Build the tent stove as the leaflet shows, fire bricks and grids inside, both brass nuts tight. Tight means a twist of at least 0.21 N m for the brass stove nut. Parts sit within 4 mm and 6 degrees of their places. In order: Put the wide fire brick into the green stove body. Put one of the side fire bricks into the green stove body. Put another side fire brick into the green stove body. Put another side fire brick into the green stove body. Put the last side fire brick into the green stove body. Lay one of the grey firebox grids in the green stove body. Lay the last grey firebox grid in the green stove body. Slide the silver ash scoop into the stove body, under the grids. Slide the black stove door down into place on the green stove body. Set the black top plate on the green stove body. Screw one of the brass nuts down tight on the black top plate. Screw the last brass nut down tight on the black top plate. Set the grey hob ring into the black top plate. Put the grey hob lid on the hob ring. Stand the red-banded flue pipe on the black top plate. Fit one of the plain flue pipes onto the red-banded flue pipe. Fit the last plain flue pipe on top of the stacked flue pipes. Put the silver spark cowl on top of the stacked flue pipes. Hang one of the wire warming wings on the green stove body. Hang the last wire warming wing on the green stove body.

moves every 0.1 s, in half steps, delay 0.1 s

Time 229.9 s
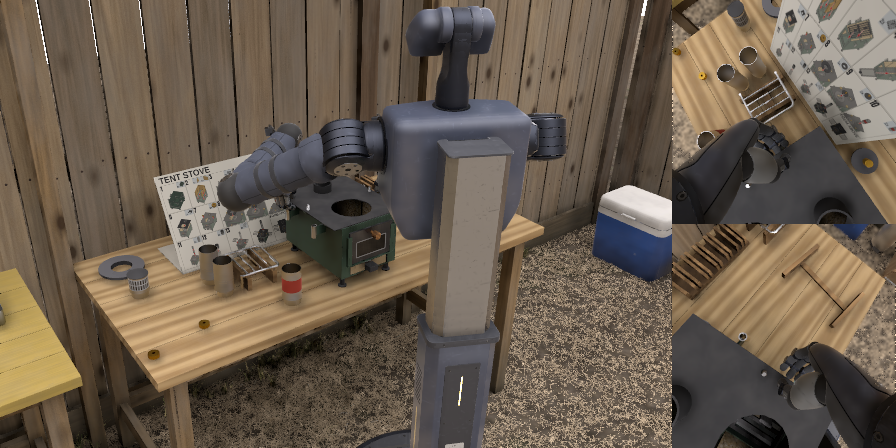C527 R530723738443578475559560554012t516550619i521581626m504574625r488575621l472576610e615666704 L466723727542576549566437540010t516447620i521419627m504425627r487426622l472423608e438680638

R508502503t499486503i500493500m500499500r499495500 L494498492i500506499m501504499r500502500
R509490505t499480505i500492500m500497501 L495490494t499509502i500503499m500502500r500502501l500502501
R511470508t499480504i500492500m500495501r500497500l500500499 L492470493t499522504i500499499m500502500
R510454506t500487502m500496500l500501500 L492456493t499523504m500502500r500502500l500502501
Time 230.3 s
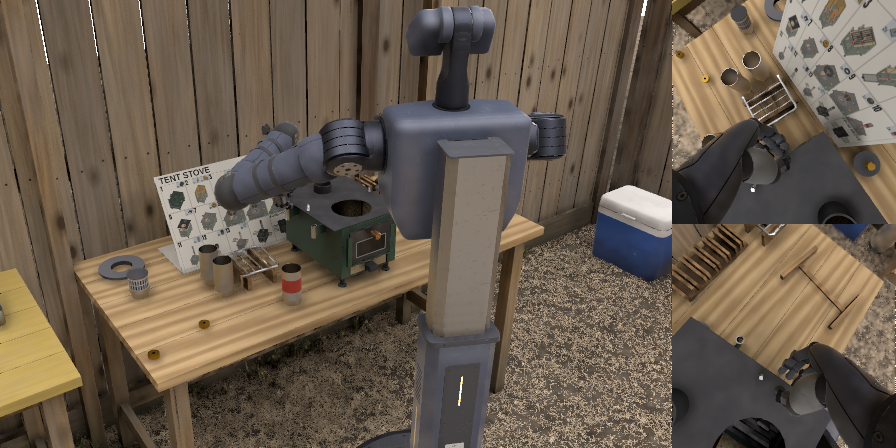C527 R531722739444579475559560554021t515536623i521572626m504572625r487570622l472570610e617665704 L464721725542576549566437540010t516452621i521425626m504429626r488429622l472427609e437679637

R508452503l500501500 L493454494t500517503i500499500m500502500
R504466500t500497500 L496466497t500509501i500502500l500501500
R501484502t500498500 L500484500i500504500
L500496500i500505500
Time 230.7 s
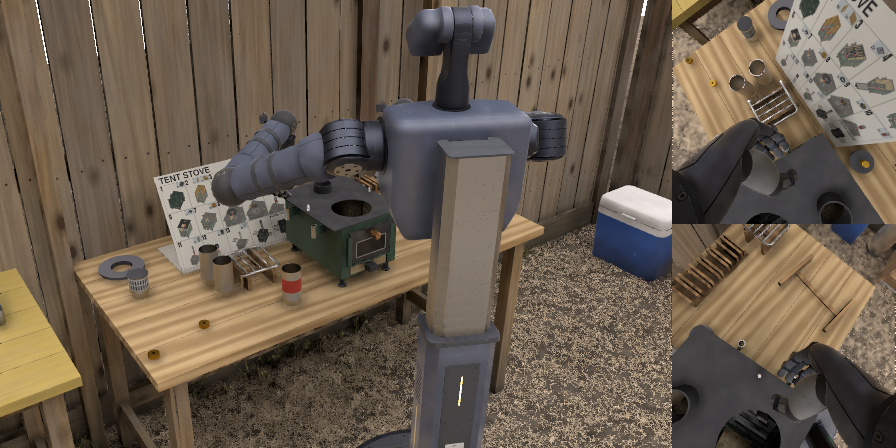C527 R533714740444579475559560554027t515526624i521569626m504569625r487569622l472571609e618661705 L463713724542576549566437540030t515473624i521424626m504432626r488431622l473429609e435676637

R500500500i500500499 L500500500t500501500i500506500
Li500505500
Lt500502500i500501500
Lt500509502i500490502m500494501r500505498l500502500
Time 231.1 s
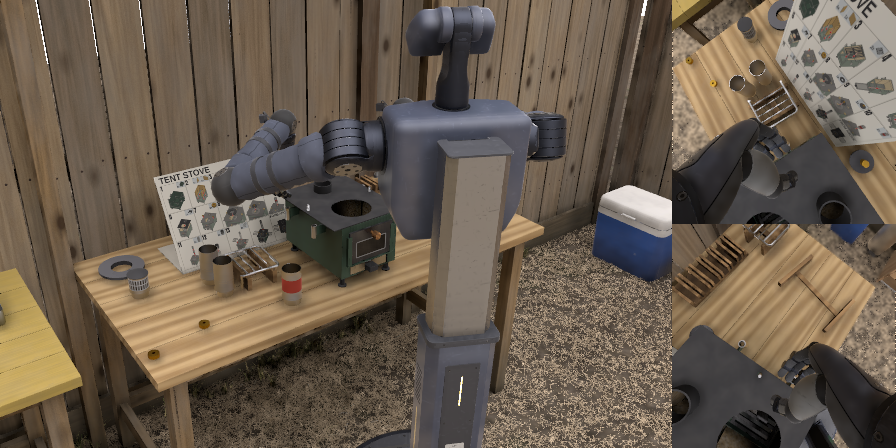C527 R533713740444579475559560554028t515525624i521568625m504569625r487569622l472571609e618661705 L463713724542576549566437540028t515474624i521431626m504432626r488431622l473429609e435676637

Lt500522502i501480502m500481502r501521485l503514495
Lt500530500i502470499m501471501r502527467l506530479
Lt500528497i502474497m502471499r502522454l506529461
Lm502480498r501508462l501516459
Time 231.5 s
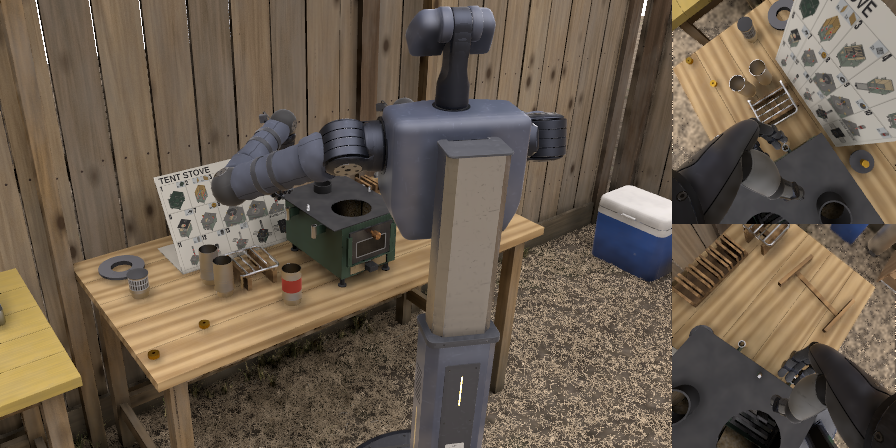C527 R533714740444579475559560554028t515525624i521568625m504569625r487569622l472571609e618661705 L463713724542576549566437540079t515500626i523404627m505408628r489457596l478453596e435676637

Lr501501482l501502474
Ll501499492
Lr500500498l501500498
L494504492499502503500t500492501i500511501m500508499r500499497l500500498
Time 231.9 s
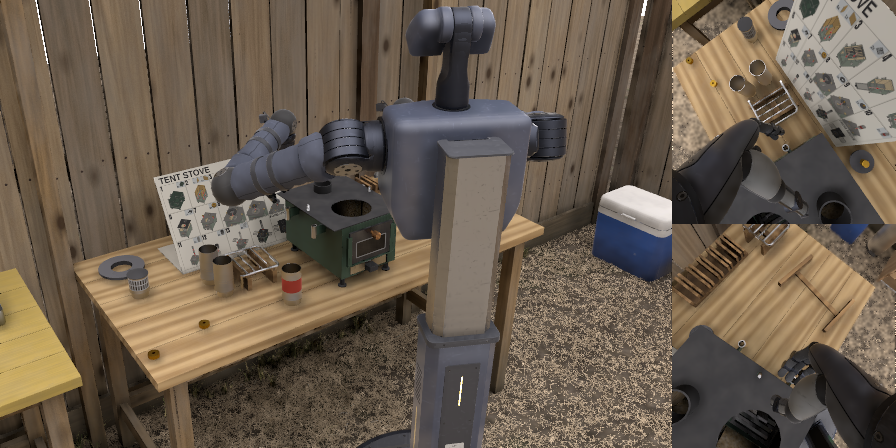C527 R533713740444579475559560554028t515525624i521568625m504569625r487569622l472571609e618661705 L463713724542576549566437540096t515512623i523395624m506394626r490461569l479462562e435676637

L480510476497504504500t500489501i500515501m500512499e483488477
L463518455494506505500t500487501i500513500m500511500
L449524438491510509500t500488500i500511500m500512500
L441530426488512512500t500488500i500512500m500512500
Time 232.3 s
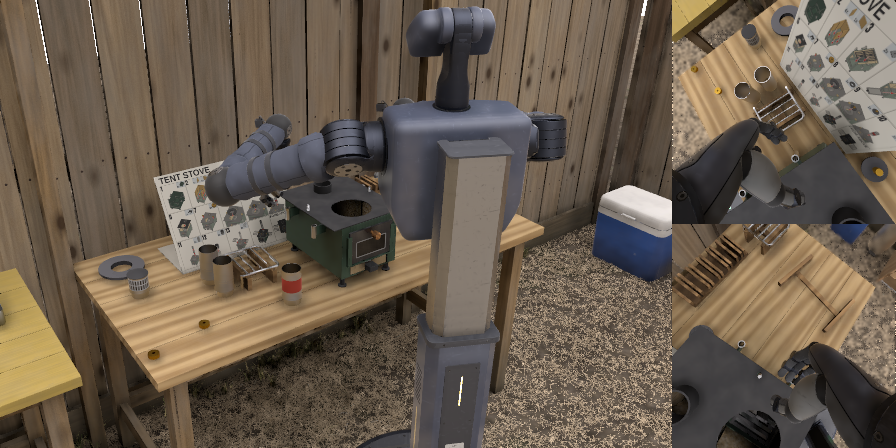C527 R533714740444579475559560554028t515525624i521568625m504569625r487569622l472571609e618661705 L458716717541579545570441540076t515499625i523410625m506406625r490460566l479461560e432674632

L438534421488512512500t500488500i500512500m500512500
L438536421488512512500t500488500i500510500m500512500
L440534420487514515500t500491500i500505500m500506500
L441536417487514515500t500498500i500503500m500505500
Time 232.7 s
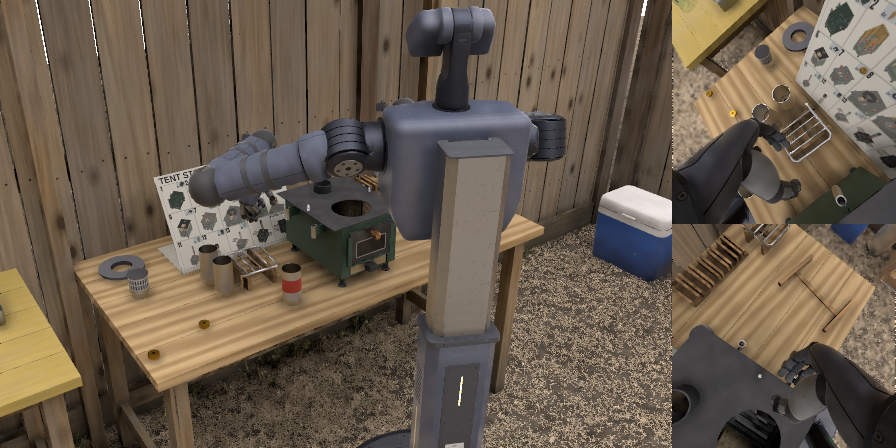C527 R533713740444579475559560554028t515525624i521568625m504569625r487569622l472571609e618661705 L444724700537586534579451538047t515484625i523424625m506421625r490460566l479461560e426667618

L443536416487514515500t500498500m500503500
L445536416487514515500t500496499i500504499m500504499r500500499l500500499
L446538415490514516500t500498500i501500500m500502500r499500500
L449542416490514516500t500495500i500502500m500503500r500500499
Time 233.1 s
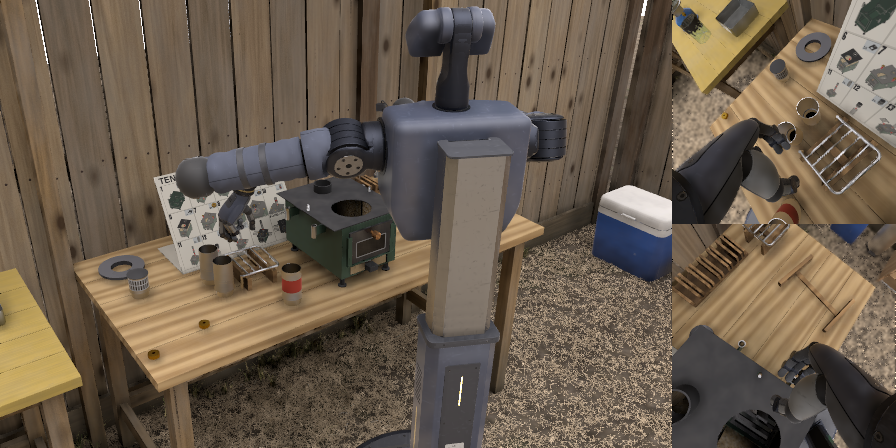C527 R533713740444579475559560554028t515525624i521568625m504569625r487569622l472571609e618661705 L432732681530593522587464533039t515480624i523428625m506426625r490460566l478461560e422656605

L452544417488514517500t500501500i500498500m500500501r500500501
L454548418489514519500t500501500i500499500
L458556420491514518500
L462564420491514518500m500499500
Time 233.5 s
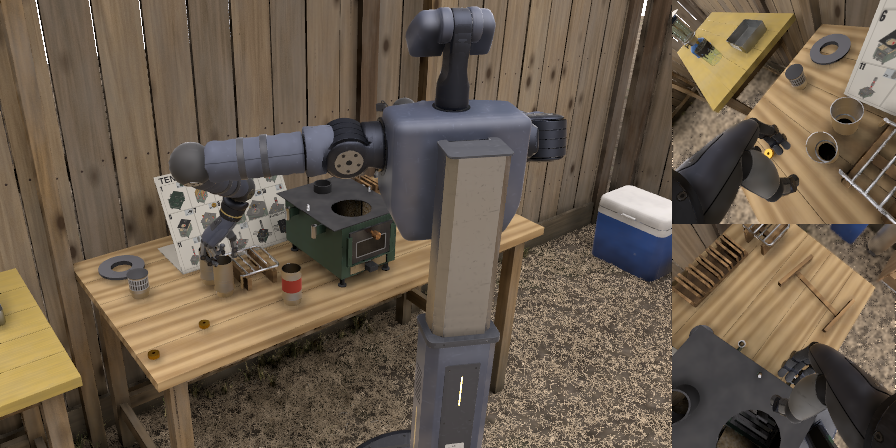C527 R533713740444579475559560554028t515525624i521568625m504569625r487569622l472571609e618661705 L421742662520597512594478525039t515480624i524426625m506426626r490460566l478461559e421645599

L466566423492514520500
L469566426492514521500
L474564431492514520500
L479554441492512517500
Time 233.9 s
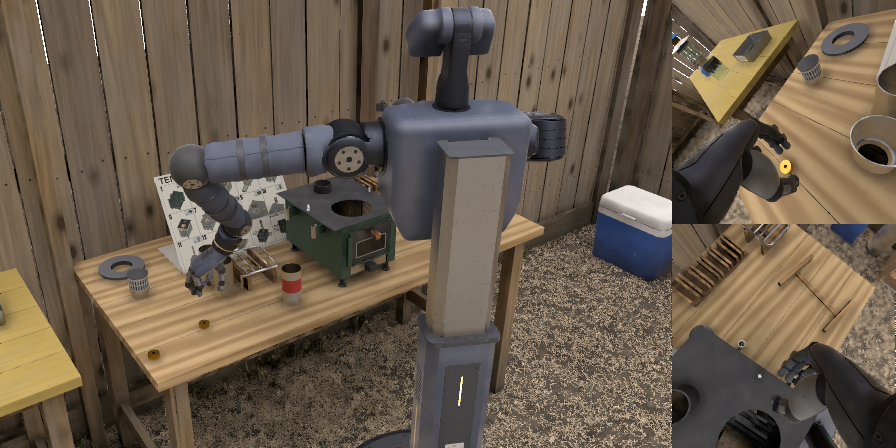C527 R533713740444579475559560554028t515525624i521568625m504569625r487569622l472571609e618661705 L414757646507600504599493515039t515480624i524426625m506426626r490460567l478461559e421646597

L484540457495508513500
L490524474497504508500
L495508489
hold
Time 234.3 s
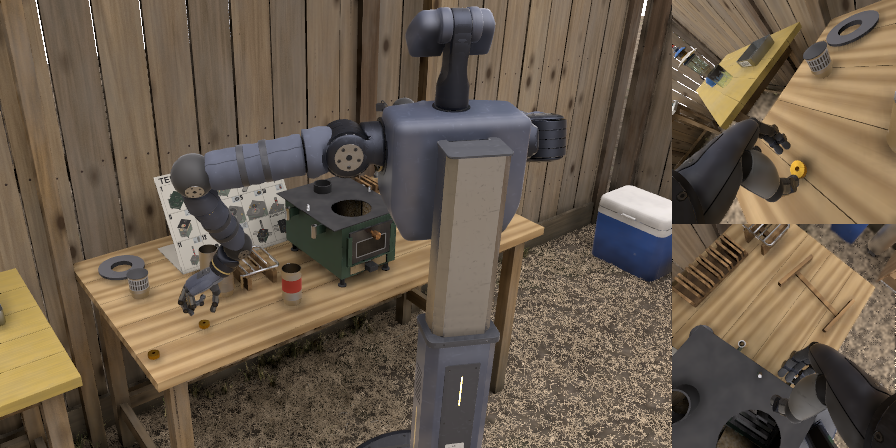C527 R533713740444579475559560554028t515525624i521568625m504569625r487569622l472571609e618661705 L410764637499600500599501510039t515480624i524426625m506426626r490460567l478461559e422651596

hold
L502516499
L503532496499502498500
L503536496
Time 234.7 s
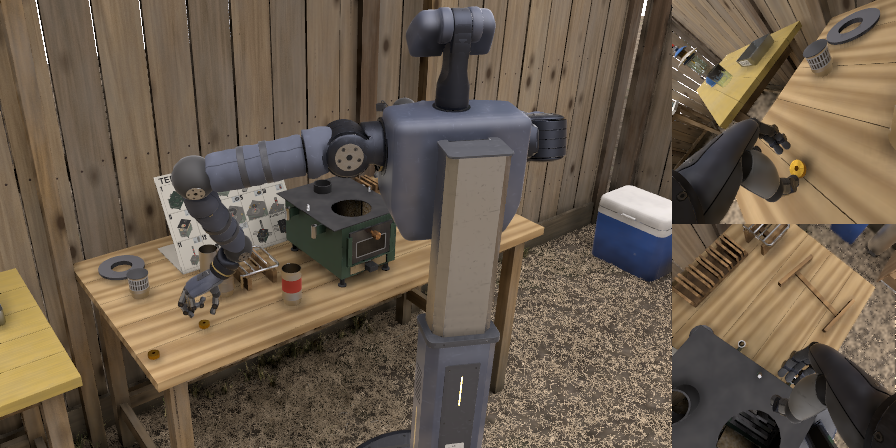C527 R533713740444579475559560554028t515525624i521568625m504569625r487569622l472571609e618661705 L410767637499600500599501510039t515480624i524426625m506426626r490460567l478461559e422652596

L502532499
L502528499
L502524499
L500514500
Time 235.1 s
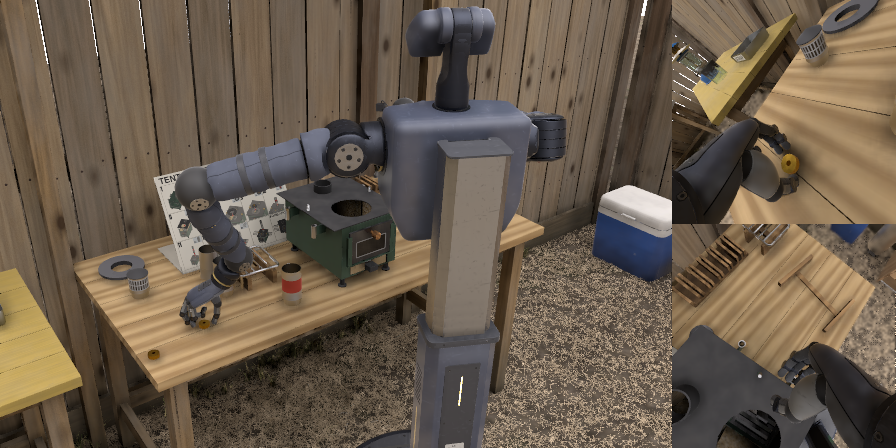C527 R533713740444579475559560554028t515525624i521568625m504569625r487569622l472571609e618661705 L411774637500600500600500509039t515480624i524426625m506426626r490460567l478461559e423659596

hold
hold
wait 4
L499500503
hold
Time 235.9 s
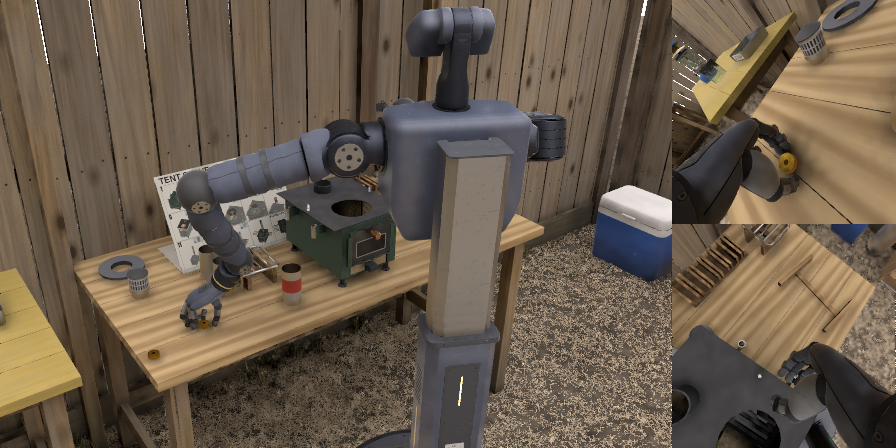C527 R533713740444579475559560554028t515525624i521568625m504569625r487569622l472571609e618661705 L411775637500600500600500509039t515480624i524426625m506426626r490460567l478461559e424660597

hold
hold
Lt500492500i500508500m500509500
Lt500488500i500512500m500513500
Lt500488500i500512500m500513500
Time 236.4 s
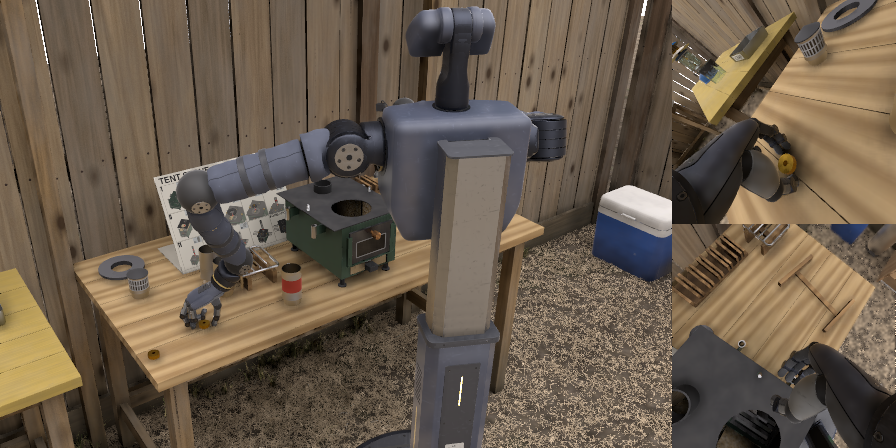C527 R533713740444579475559560554028t515525624i521568625m504569625r487569622l472571609e618661705 L410775637500600500600500509036t515479624i524428625m506427626r490460567l478461559e424660597

Lt500502500i500505500m500503500
Lt501493498i499502499m500505498r500500499
Lt502477493i498508497m499511495r500500497l501499498
Lt504464486i498514495m499516492
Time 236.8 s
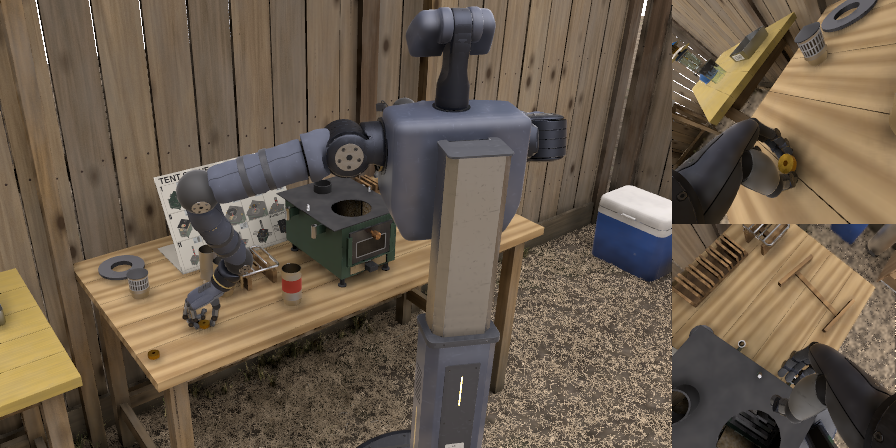C527 R533713740444579475559560554028t515525624i521568625m504569625r487569622l472571609e618661705 L410775637500600500600500509023t515475625i524437626m506436626r490460566l478461559e424660597

Lt504462483i498517494m499518491r500500497l501499497
L500488500t502471488i498513495m500516492r500500497
L500470500t501476491i498511496m500515493r500500497l500500498
L506450513500504500500r500500497l500500498
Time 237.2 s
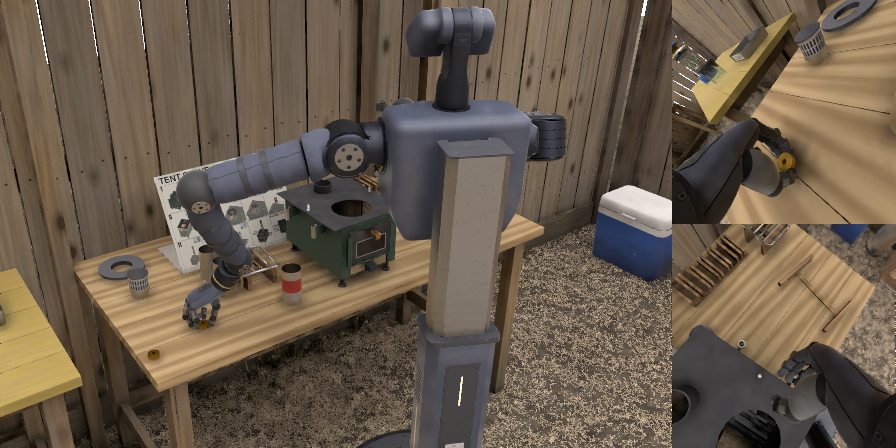C527 R533713740444579475559560554028t515525624i521568625m504569625r487569622l472571609e618661705 L411774637500600500600500509019t516470624i524438625m506435626r490460563l479460556e423660597

L514434535500512500500i498510496r500500497l500500498
L520424557500518500500
L525420566500520500500t502472489i498511496m499516492r500499497l500499498
L527420571500522500500t503468487i497513496m499518492l500499498
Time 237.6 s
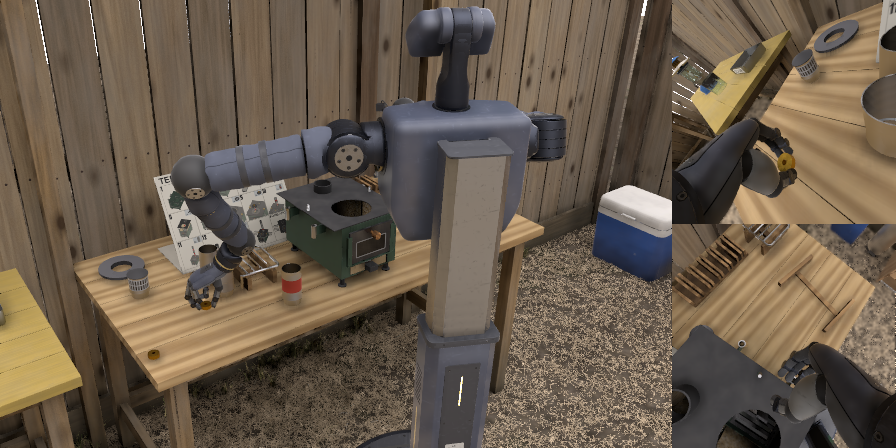C527 R533713740444579475559560554028t515525624i521568625m504569625r487569622l472571609e618661705 L413761644500600500600500502019t515471624i524438625m506435626r490460559l479460554e422651597

L528422573500524500500t503465484i497515494m499520490
L533428575500524500500r499499499l500499499
L540438580500526500500l500499499
L550450582499528498500r500499499
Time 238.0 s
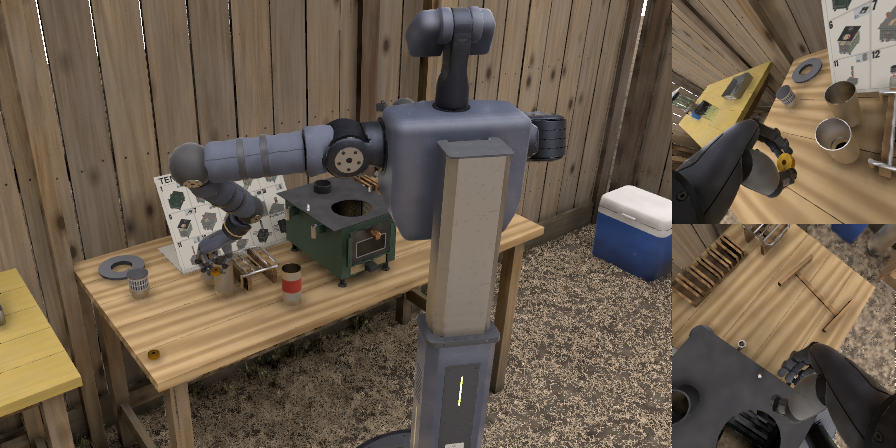C527 R533713740444579475559560554028t515525624i521568625m504569625r487569622l472571609e618661705 L419744660499600500599501485019t516471624i524438625m506435626r490459557l478459552e421645598

L557458584500530500500
L563460581502530499500e505542529
L566460579502530499500t502467486i498515495r499499499
L571460575500530500500
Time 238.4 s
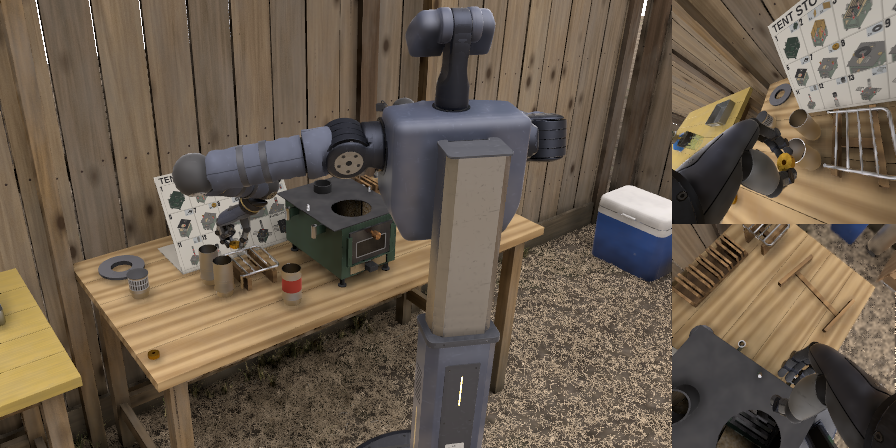C527 R533713740444579475559560554028t515525624i521568625m504569625r487569622l472571609e618661705 L431734678500600500593500464019t516470624i524438624m506435626r490458556l478458551e422653602

L575462570500530500500
L578462567500530500500t502468486i497513495m499519491
L581462563500528500500t502469487i497512495
L586462559502528499500t502470488m500518492
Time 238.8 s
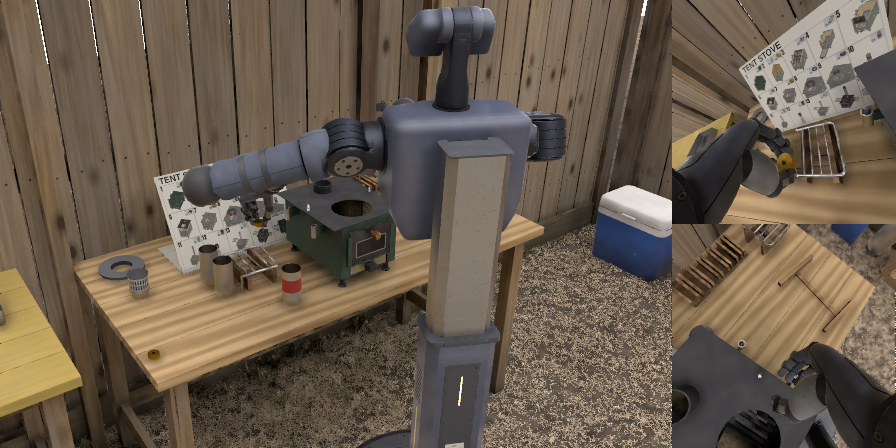C527 R533713740444579475559560554028t515525624i521568625m504569625r487569622l472571609e618661705 L447726693500600499583500444018t515471624i525439625m505435626r489457556l478458551e424664612

L590464555502530499500i497512496
L589470548500528500500e529534566
L589478542500526500500e531528565
L575486533500524500500
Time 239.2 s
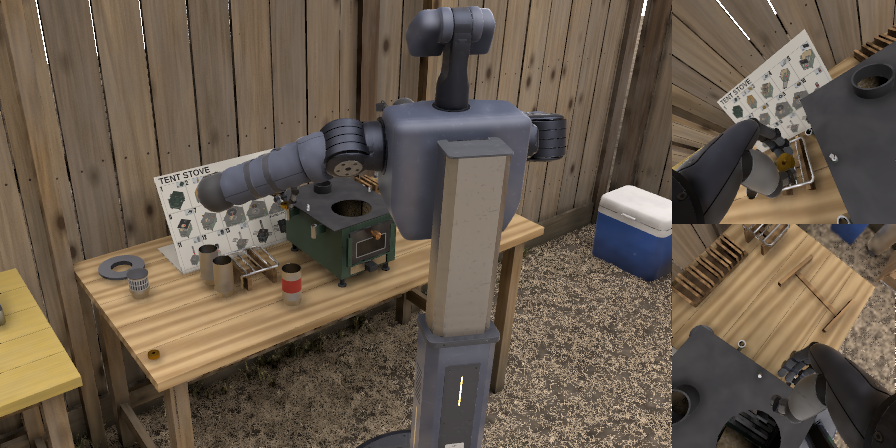C527 R533713740444579475559560554028t515525624i521568625m504569625r487569622l472571609e618661705 L465718706500600500569500427019t515471624i524438625m506435626r489457556l478458551e430674625

L557494522500518500500
L535496512502510499500t502471489
L515498504
Lt501478493i498508497m500514494
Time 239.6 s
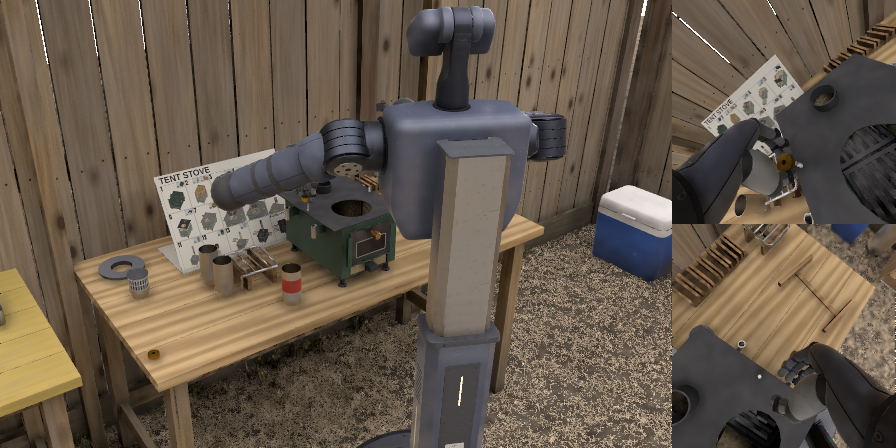C527 R533713740444579475559560554028t515525624i521568625m504569625r487569622l472571609e618661705 L478716711499600500558500419019t515471624i524439625m506435626r489457556l478458551e435678634

Lt501480493i499507497m500513494
hold
Lt502478493
L501500502t503475491i498509497m499515493
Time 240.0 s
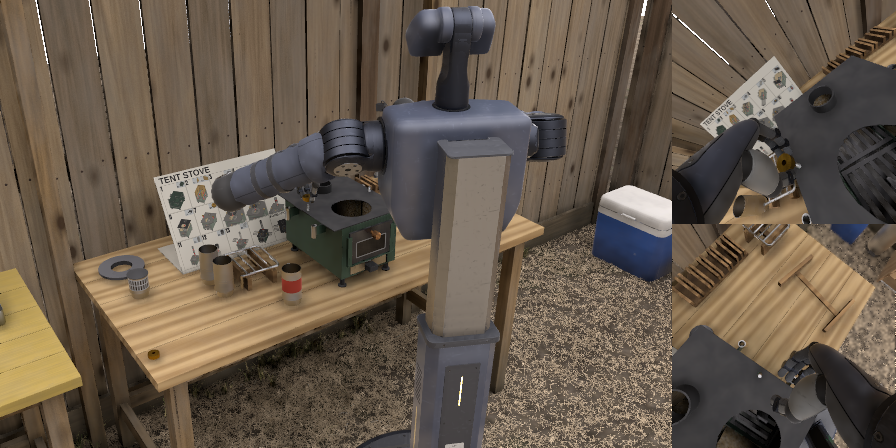C527 R533713740444579475559560554028t515525624i521568625m504569625r487569622l472571609e618661705 L479716711500600500558500419020t514471624i524439624m507435626r489457556l478458551e435678634

L500506504m499516493
L502512508
L503516505
L503516501
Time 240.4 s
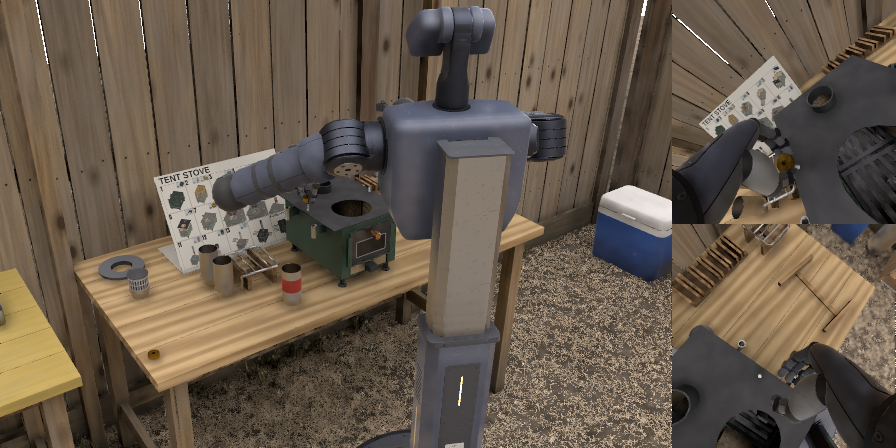C527 R533713740444579475559560554028t515525624i521568625m504569625r487569622l472571609e618661705 L479718712500600500558500419019t514471624i524439624m506435626r489457556l478458551e436679635

L503512501
L503506501
L501502502
L496502502
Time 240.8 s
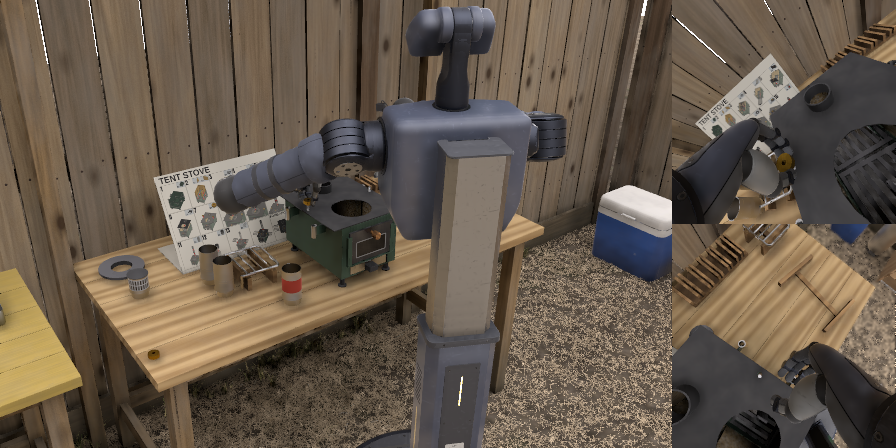C527 R533713740444579475559560554028t515525624i521568625m504569625r487569622l472571609e618661705 L479720713500600500558500419019t514471624i524439624m506435626r489457556l478458551e436680635

L496502500
L496502497t503471489i498511496m499517492
L497502495t503468487i497513496m499519491
L499504494t504465485i497515495m499521490
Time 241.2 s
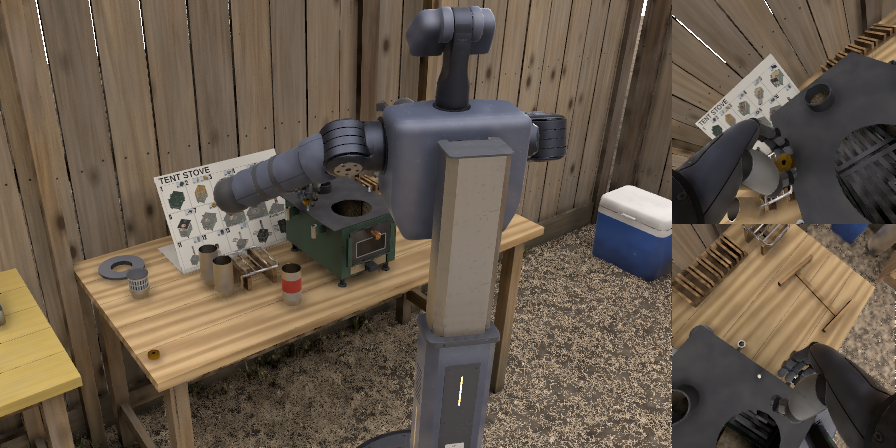C527 R533713740444579475559560554028t515525624i521568625m504569625r487569622l472571609e618661705 L479720713500600500558500419019t515471624i524438624m506435625r489457556l478458551e436680634

L503504496
L505504497
L504504500
L504502503t502469487i498514495m502519491
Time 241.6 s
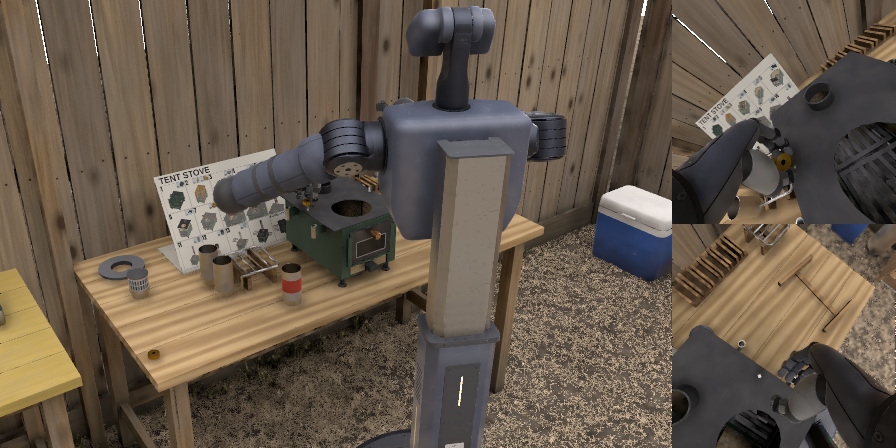C527 R533713740444579475559560554028t515525624i521568625m504569625r487569622l472571609e618661705 L479721712500600500558500419018t516470624i523438625m503435625r489457556l478458551e436680634

L501506502t500477491i498510496m503515493
L498512501t500477492i498509497
L498510501t500477492m501515494
Li499508497
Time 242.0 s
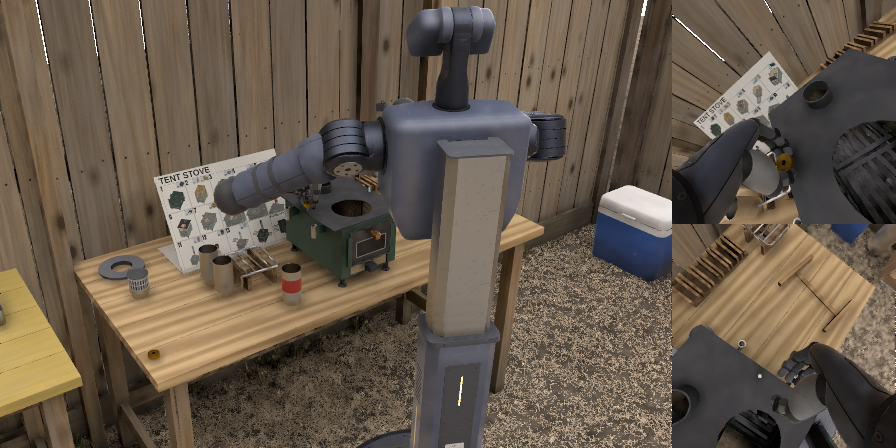C527 R533713740444579475559560554028t515525624i521568625m504569625r487569622l472571609e618661705 L479722712500600500558500419019t515471624i523439625m506435625r489457556l478458551e437681634

hold
Lt502474491i499508497
Lt502479493i498507498m499512495
Lt500493498i499502499m500504498
Lt500501500i500499500m500499500
Lt500502500i500498500m500498500
L498498501503500501500t500503500i500497500m500497500
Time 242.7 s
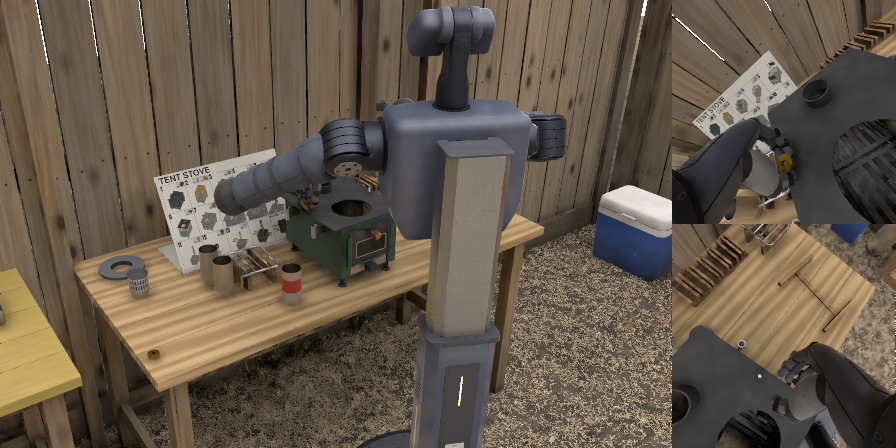C527 R533713740444579475559560554028t515525624i521568625m504569625r487569622l472571609e618661705 L479723712500600500558500419023t514474624i524438625m506434626r489457556l478458551e437681634

L492498506507500506500t500503500i500496500m500496500
L487498510511500508500t501506500i500491501m500494500r500501504l501502503
L485498511513500509500t501504500l500501503
L485498510512500507500i500494500r500502507l501502505
